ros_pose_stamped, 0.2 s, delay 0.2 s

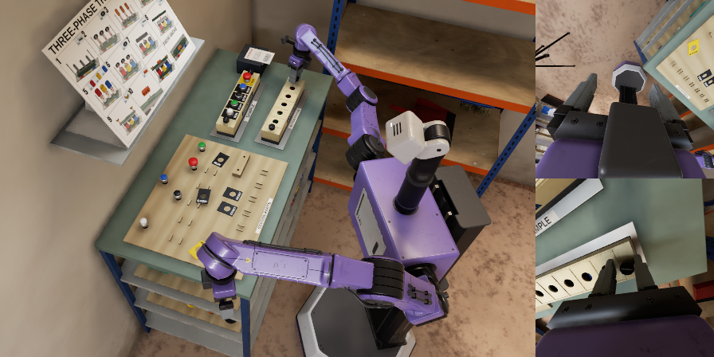R 160 -810 90, 11 -1 -99, -69 -72 -7, 33. L 564 161 320, 0 0 -100, 0 -100 0, 94. Base. Camera 569 610 1397, -13 -58 -81, -98 18 3
right_pose: {position: {x: 0.1604, y: -0.8102, z: 0.0902}, orientation: {x: -0.927, y: 0.372, z: -0.053, w: 0.018}}
right_gripper: {position: 0.0334}
left_pose: {position: {x: 0.5639, y: 0.1613, z: 0.3197}, orientation: {x: -1.000, y: 0.000, z: 0.000, w: 0.000}}
left_gripper: {position: 0.0940}
base: {forward: 0.0000, left: 0.0000, turn_left: 0.000}

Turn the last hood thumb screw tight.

right_pose: {position: {x: 0.1602, y: -0.8108, z: 0.0907}, orientation: {x: -0.795, y: 0.605, z: -0.057, w: 0.002}}
right_gripper: {position: 0.0194}
left_pose: {position: {x: 0.5639, y: 0.1611, z: 0.3197}, orientation: {x: -1.000, y: 0.000, z: 0.000, w: 0.000}}
base: {forward: 0.0000, left: 0.0000, turn_left: -0.001}
